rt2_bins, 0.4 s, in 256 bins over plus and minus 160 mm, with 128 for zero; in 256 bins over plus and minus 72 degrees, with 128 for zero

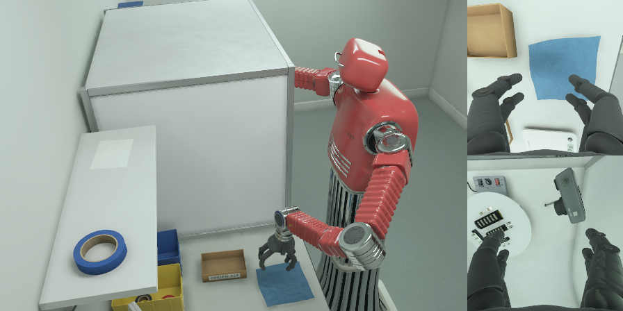R 477 -261 314, 0 0 -100, 0 100 0, 126, tips 18 -74 147, 18 74 147, -18 74 147, -18 -74 147. L 402 232 102, 17 -6 -98, -98 8 -17, 75, tips 18 46 147, 18 -45 147, -18 -45 147, -18 45 147. Camera 648 1299 1365, -9 -81 -58, -99 15 -5

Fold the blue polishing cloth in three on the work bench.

0 128 128 128 128 128 128 0 128 128 128 128 128 128 128 128 128 128 128 128 102 133 126 132 141 138 104 128 128 128 128 128 128 128 128 128 128 128 128
